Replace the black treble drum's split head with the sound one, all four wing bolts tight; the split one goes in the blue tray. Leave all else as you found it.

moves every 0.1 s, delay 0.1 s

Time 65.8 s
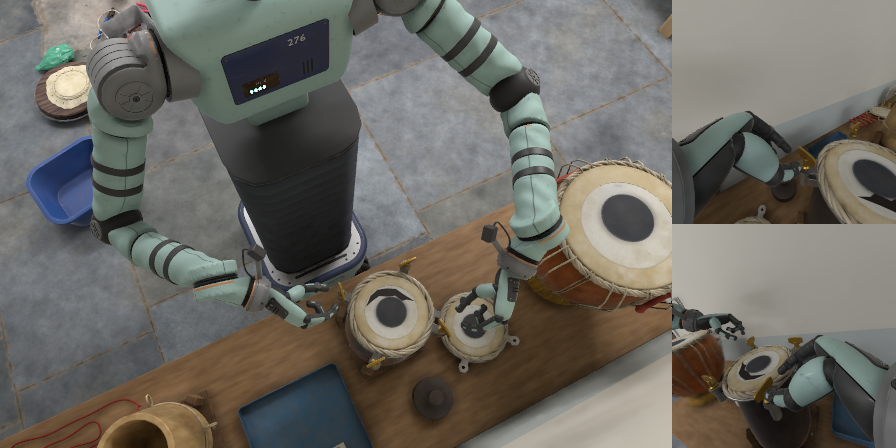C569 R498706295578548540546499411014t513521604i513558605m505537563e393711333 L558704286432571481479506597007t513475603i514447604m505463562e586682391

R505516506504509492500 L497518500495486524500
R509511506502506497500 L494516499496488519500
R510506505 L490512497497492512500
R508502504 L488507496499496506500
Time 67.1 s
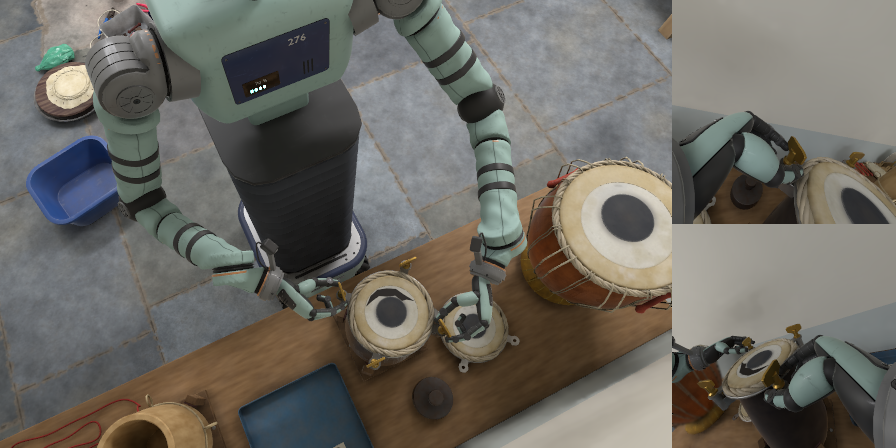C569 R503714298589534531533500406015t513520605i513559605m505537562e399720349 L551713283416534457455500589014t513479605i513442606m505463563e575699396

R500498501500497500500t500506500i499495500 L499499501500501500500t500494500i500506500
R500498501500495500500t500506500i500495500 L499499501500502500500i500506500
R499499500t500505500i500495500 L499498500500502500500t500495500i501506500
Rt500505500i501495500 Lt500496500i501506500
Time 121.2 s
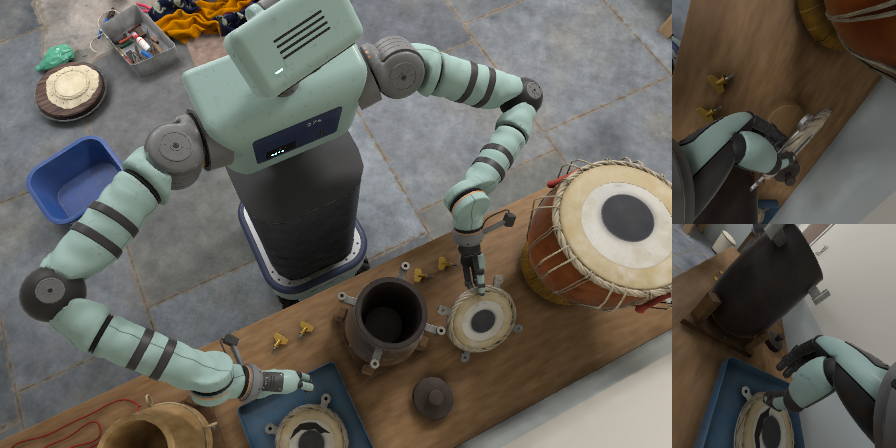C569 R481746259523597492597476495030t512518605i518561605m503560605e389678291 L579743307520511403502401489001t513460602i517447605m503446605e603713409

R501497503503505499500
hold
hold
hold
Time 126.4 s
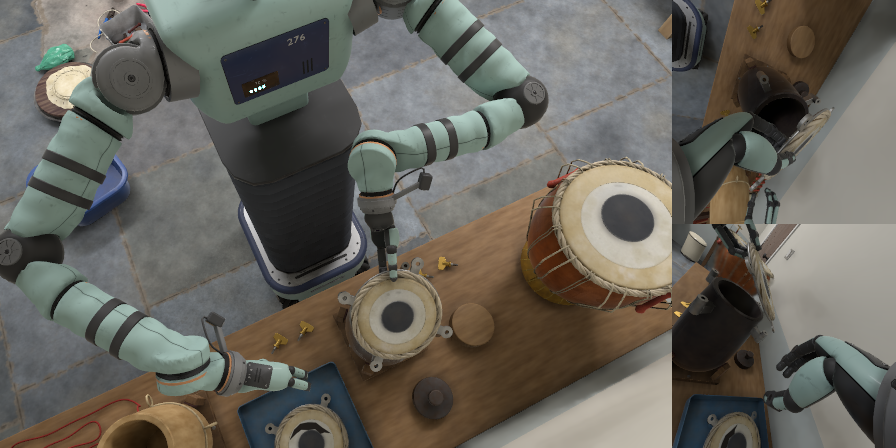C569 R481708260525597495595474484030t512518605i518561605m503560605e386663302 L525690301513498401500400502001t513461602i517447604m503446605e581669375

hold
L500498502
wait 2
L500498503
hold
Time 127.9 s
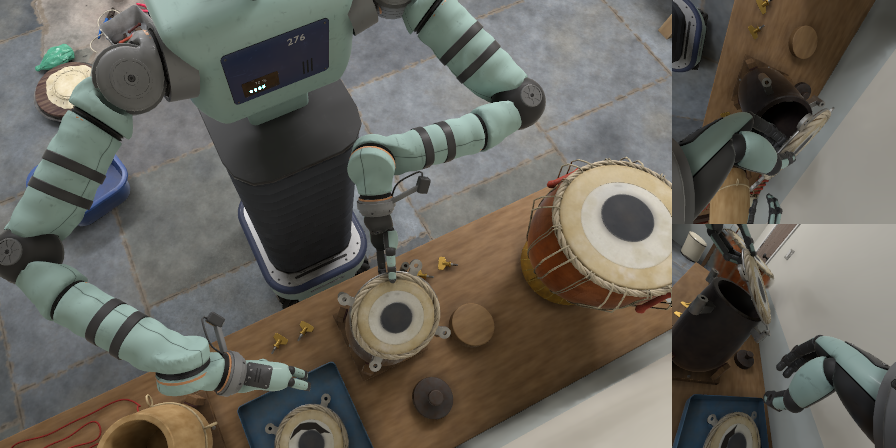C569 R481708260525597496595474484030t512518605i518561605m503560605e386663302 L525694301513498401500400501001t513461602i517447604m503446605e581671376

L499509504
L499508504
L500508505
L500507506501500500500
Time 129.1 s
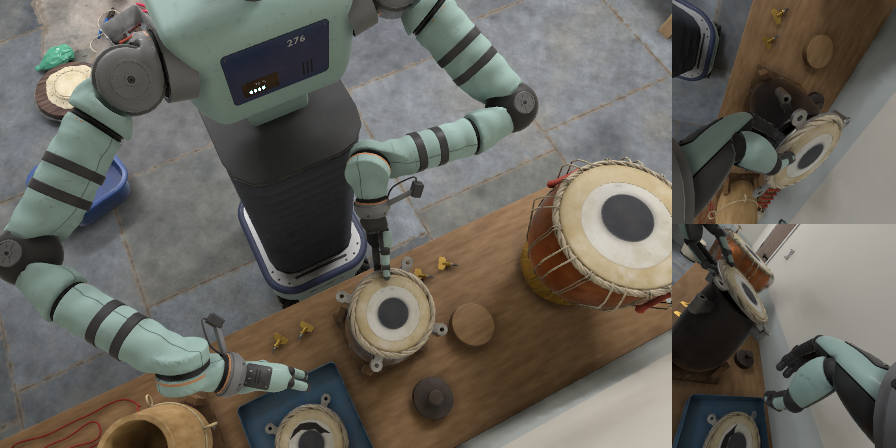C569 R481708260525597496595474484030t512518605i518561605m503560605e386663302 L524705305513507401501400493001t513460602i517447605m503447605e580676378

L500501506t501490496
hold
R501498502
hold
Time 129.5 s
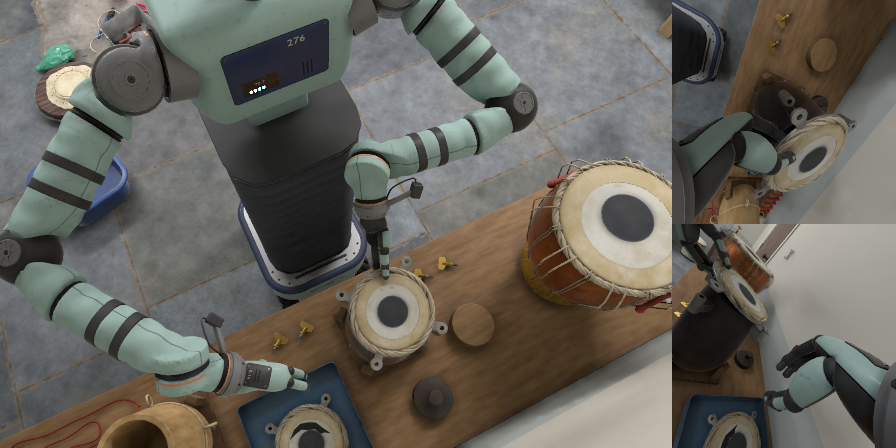C569 R481708260525597496595474484030t512518605i518561605m503560605e386663302 L524707306514510401501400490001t513461602i518447604m503447605e580676378

hold
L501498504501501500500
hold
L501499505501502500500
hold
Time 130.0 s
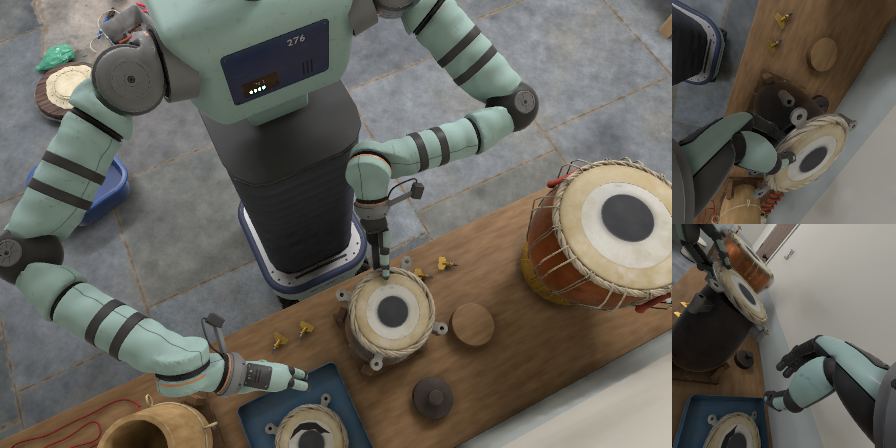C569 R481708260525597496595474484030t512518605i518561605m503560605e386663302 L524707306512510401501401490001t513461603i518447604m503447605e581676378

L501498504500502500500
L501498504
hold
hold
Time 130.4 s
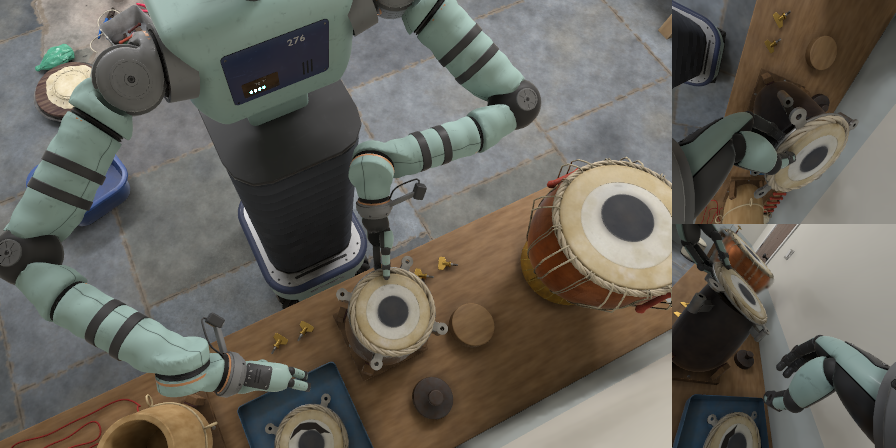C569 R481708260525597496595474484030t512518605i518561605m503560605e386663302 L524707306510510401501400490001t513461603i518447604m503447605e582675379

L501497504504500500500t500492496i499507498
L501496503507500501500t500497499i500502500m500501500
L501495503508501501500t500501500i500499500m500499500
L500495503508501500500t500501500m500499500
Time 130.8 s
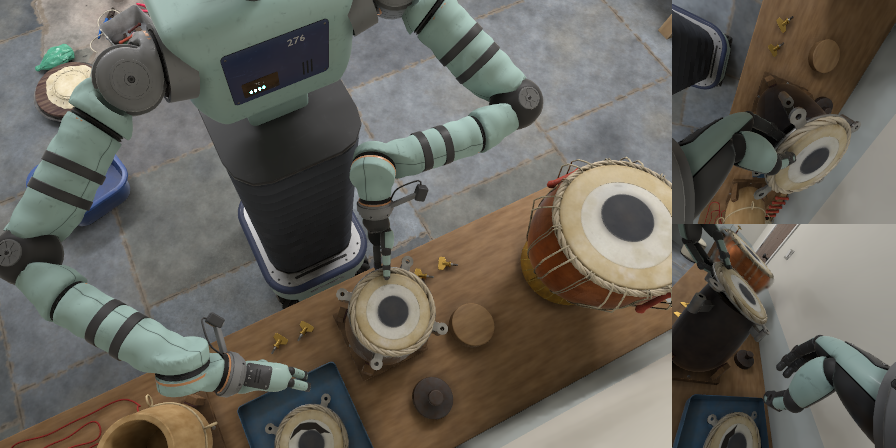C569 R481708260525597496595474484030t512518605i518561605m503560605e386663302 L524707306510516402502401484003t513461603i518446605m503446605e582674378

L500495502507500500500t500502500i500500499m500499499
L500495502507500501500t500501500i500499500m500499499
L501496502508500501500t500507500i500495500m500496499
L501497500508500501500t500516500i500491500m500493499
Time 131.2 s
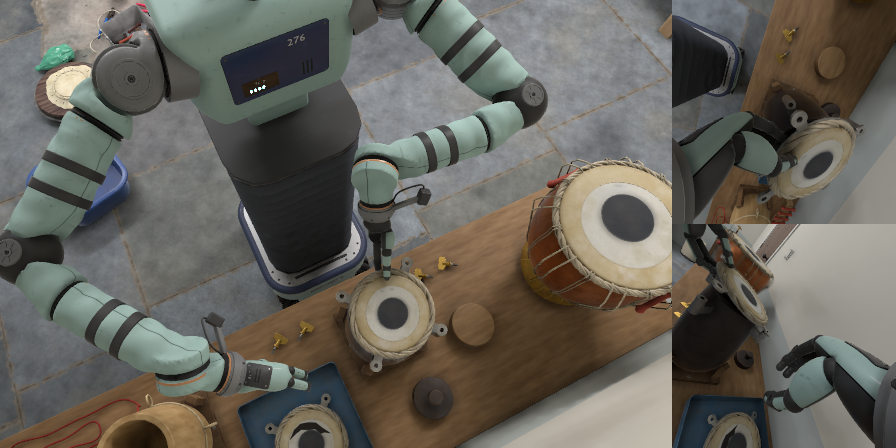C569 R481708260525597496595474484030t512518605i518561605m503560605e386663302 L524706306509527404503404473010t513465603i518443605m503443605e581669375

L500498500507500501500t500515501i500491500m501493500
L500499500507500501500t500510501i499492500m501494500
L500500502i499498500
L499500505501500500500i500501500m500499500
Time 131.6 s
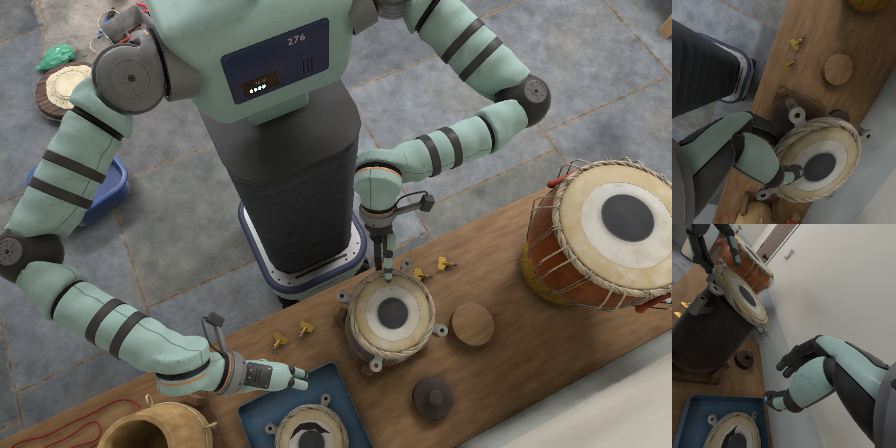C569 R481708260525597496595474484030t512518605i518561605m503560605e386663302 L524706306509537408504407463034t513480604i518432605m504434605e581666373

L499501506i500503500m500501500
L499502507m500502500
L499503507m500503500
L500504506i500502500
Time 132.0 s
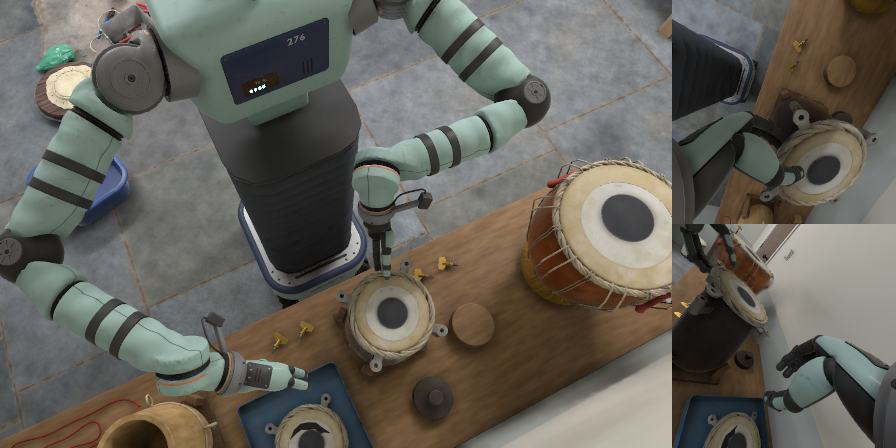C569 R481708260525597496595474484030t512518605i518561605m503560605e386663302 L524707307509537408504407463034t513481604i518434605m504434605e581666373

L500505505i500502501m500502500
L500506505m500502500e499509503
L500506503
L500507502i500502500
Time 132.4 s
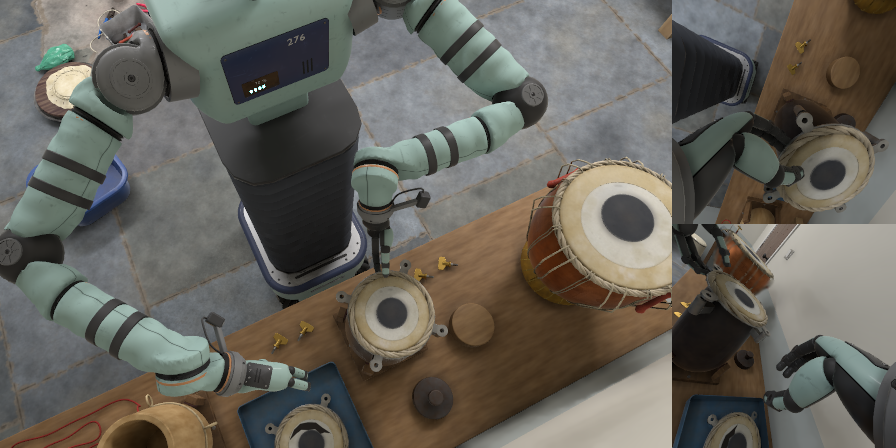C569 R481708260525597496595474484030t512518605i518561605m503560605e386663302 L524711309509538408504407463032t513481604i518435606m504437605e581669374

L500508502m500502500
L500507502m500503500
L500505503i500502499
L499504505i500503499
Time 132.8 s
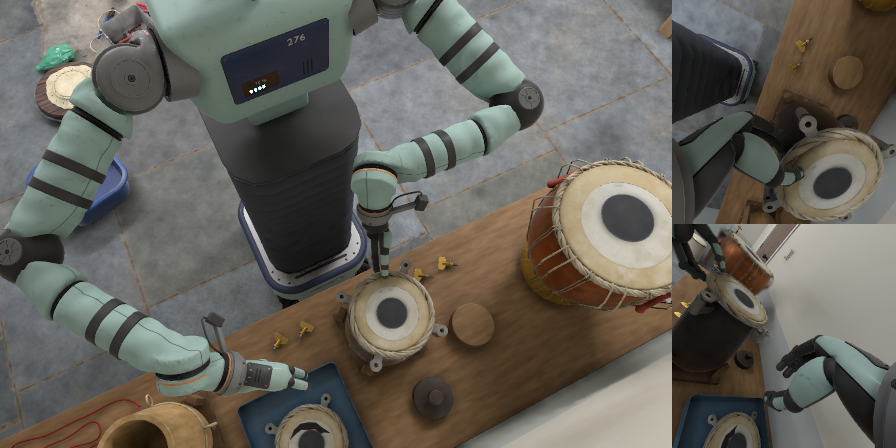C569 R481708260525597496595474484030t512518605i518561605m503560605e386663302 L524714310509537408504407463030t513481605i518436606m504439605e581672375

L499501508i500504500
L499499509
L498499510
L498499510
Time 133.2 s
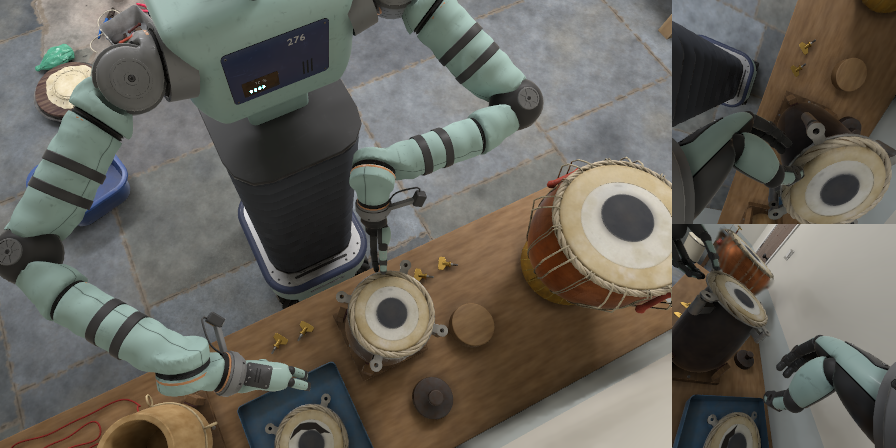C569 R481708260525597496595474484030t512518605i518561605m503560605e386663302 L523716312509537408504407463028t513481605i518440605m504440605e581673376

hold
L500499503
hold
hold
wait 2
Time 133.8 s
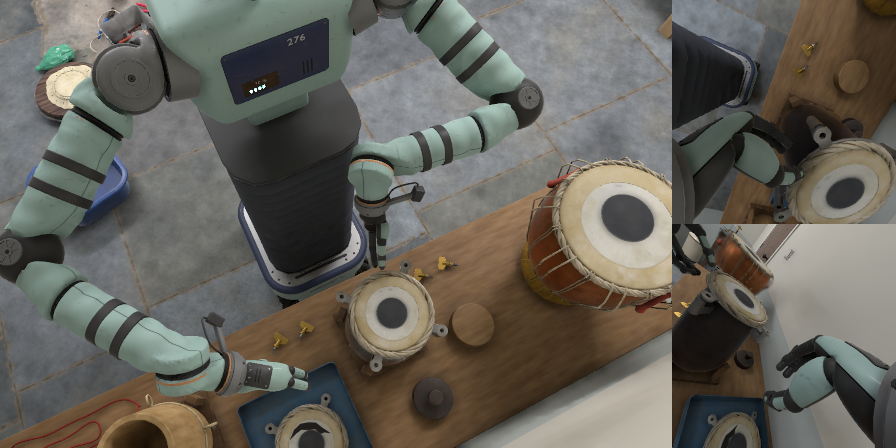C569 R481708260525597496595474484030t512518605i518561605m503560605e386663302 L523716314509537408504407463028t513481605i518441606m504440605e581673377

L496496503
L491493504
L487491506
L484489507
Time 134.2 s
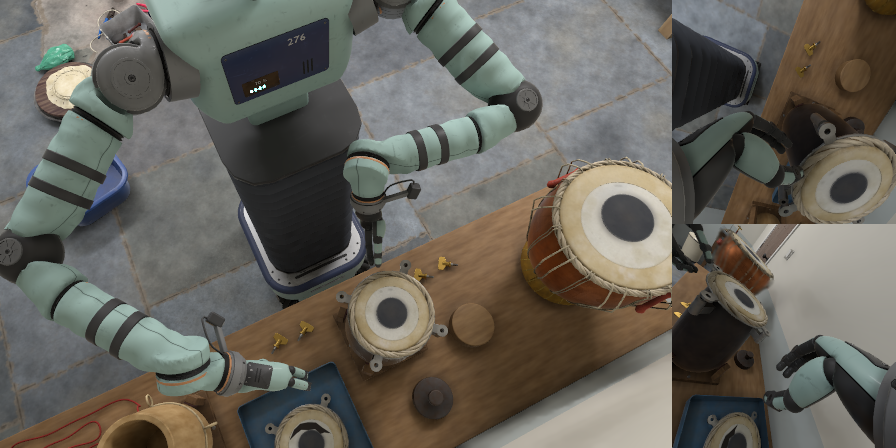C569 R481708260525597496595474484030t512518605i518561605m503560605e386663302 L520714315509537408504407463028t513481605i518441606m504440605e580673375

L486490507
L490493505
L495496503
hold
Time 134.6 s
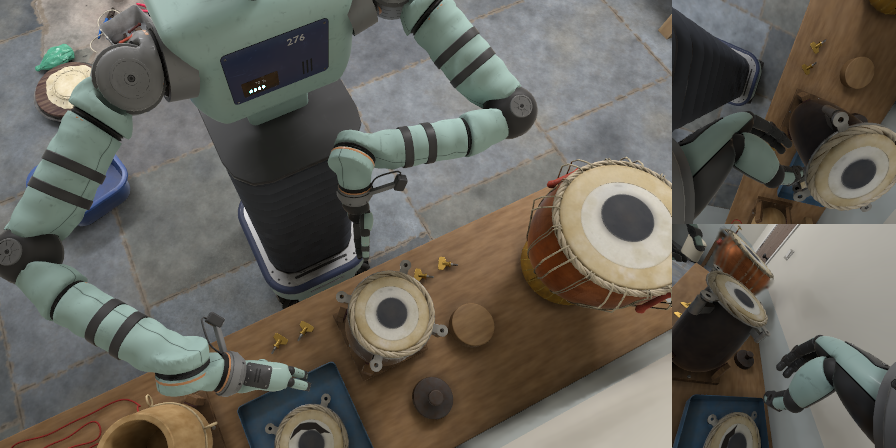C569 R481708260525597496595474484030t512518605i518561605m503560605e386663302 L514711317509537408504407463028t513481605i518441606m504440605e577671371

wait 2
L500498501
Lt500501500i500498500m500501500
Lt500507501i499491501m500507497
Lt500518501i498481501m500518483
Lt500525500i496475499m501522467
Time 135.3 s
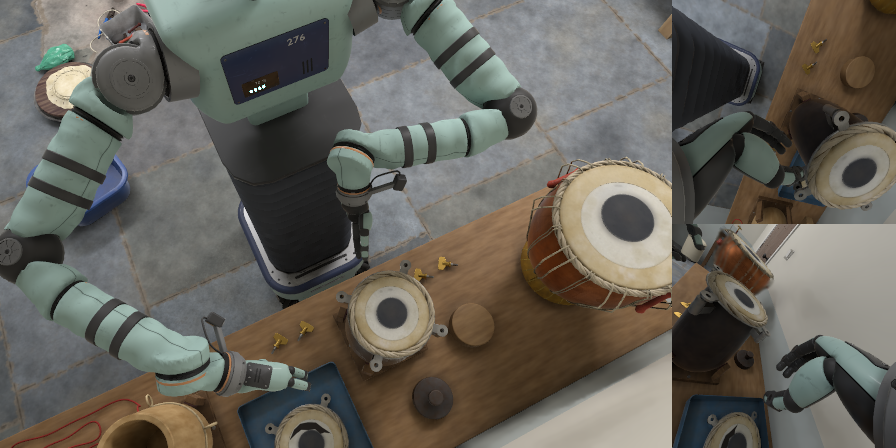C569 R481708260525597496595474484030t512518605i518561605m503560605e386663302 L514711317509538408504407463030t512482605i517438606m504442604e577671370

Lt500523498i496480497m502515467
Lm501505479
Lm500501491
Lm500500495
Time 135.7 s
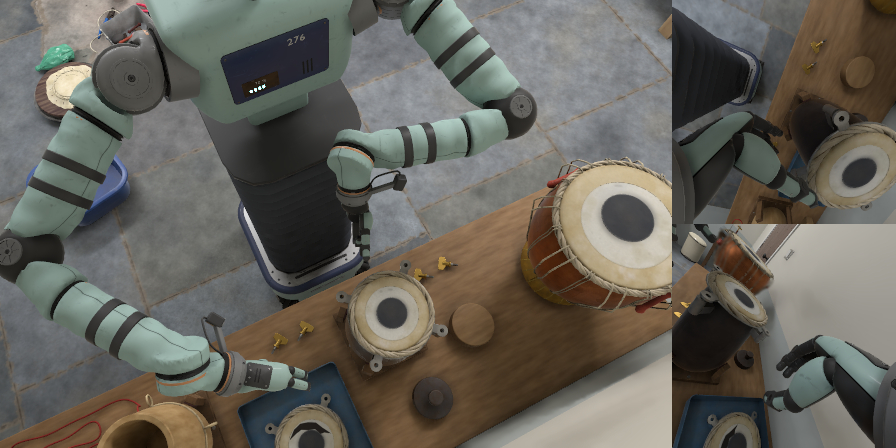C569 R481708260525597496595474484030t512518605i518561605m503560605e386663302 L514711317509538408504407463058t512509604i513413604m505464568e577671370

Lm500500496
Lt500495501i500502500
L500496502499495504500t500488501i500507501
L500492503498488510500t500484501i500512501
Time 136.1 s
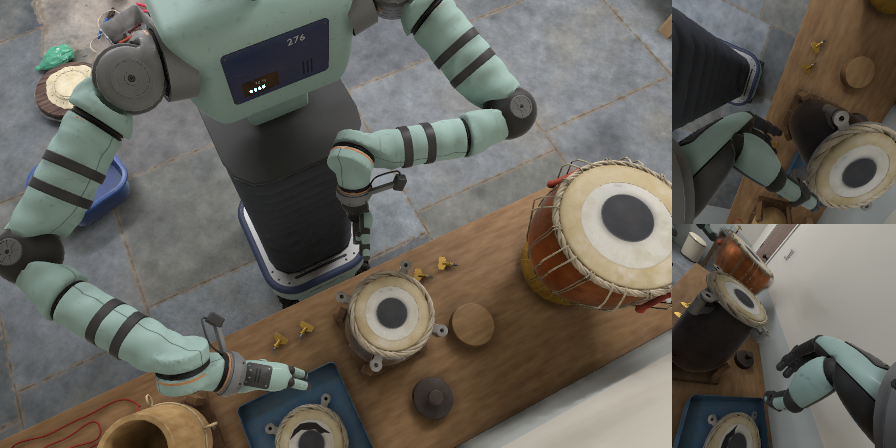C569 R481708260525597496595474484030t512518605i518561605m503560605e386663302 L514711317509538408504407463058t512509603i513413604m505464563e577671370

L500487504497481517500t500487500i500510500e502507506
L500483504496474523500t500488500
L501482503496471525500t500494500i500507499
L501482503497471526500t500498500i500500499
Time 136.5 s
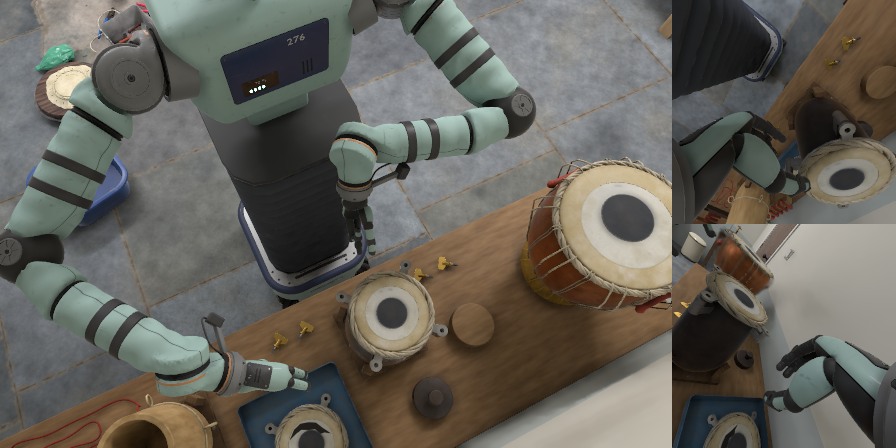C569 R481708260525597496595474484030t512518605i518561605m503560605e386663302 L515707318522538410530410470036t512494604i513426606m505464562e577673372

L501482501498471526500t500493500i500505500m500500499
L501484499499471526500t500497500m500499500
L503488494499472526500i500505500m500499500e498509505
L504492488500472526500t501491499i501512499m500500498e498514506
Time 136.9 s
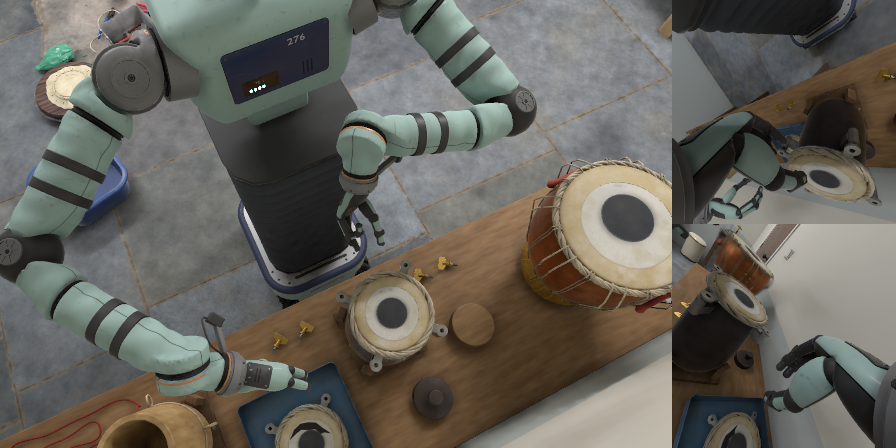C569 R481708260525597496595474484030t512518605i518561605m503560605e386663302 L516699319546551427575434501026t513486605i513431605m505463562e578674374

L505494485501471526500t500501500i500501500m500501500e497513505
L506495484501471526500i500499500
L507495484501472526500m500500501
L507495485502472526500
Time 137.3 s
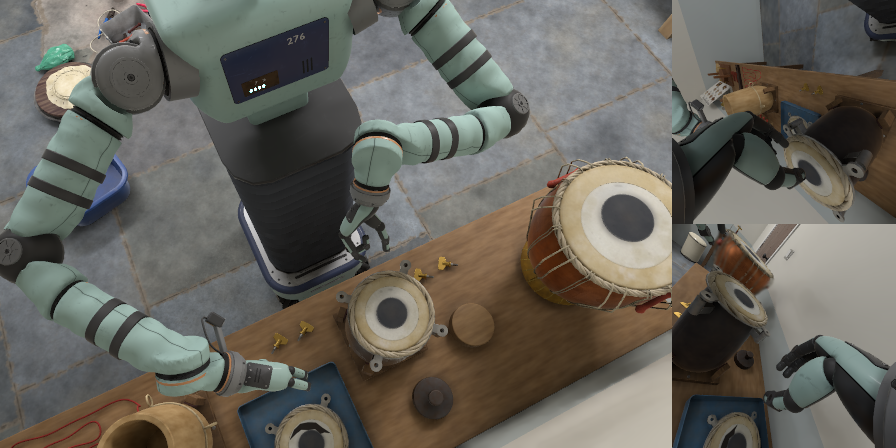C569 R481708260525597496595474484030t512518605i518561605m503560605e387663302 L518697313549572450587467537022t513485604i513436605m505464562e577679376

L507495485503472526500
L507496485503472526500
L507498486503472526500
L507501488504472526500e492517505
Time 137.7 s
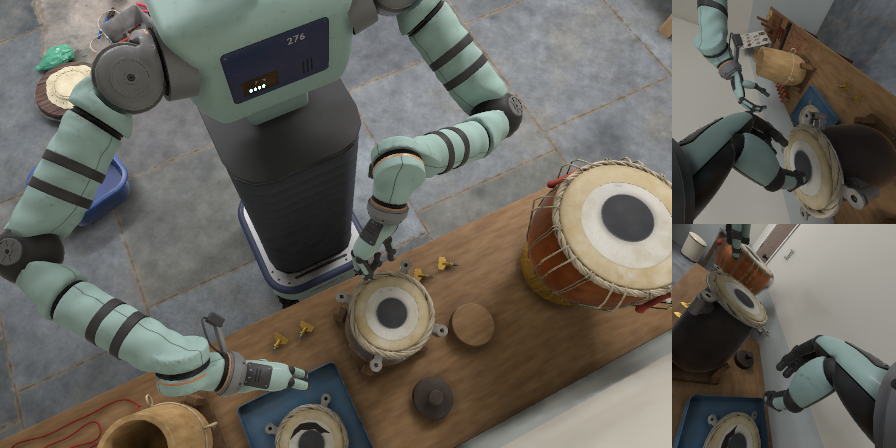C569 R481708260525597496595474484030t512518605i518561605m503560605e387663302 L521697306532591473569497572025t512487605i513435605m505463562e575683377

L508505490504472526500
L507509492505472526500
L507511494505472526500
L507512494505472526500
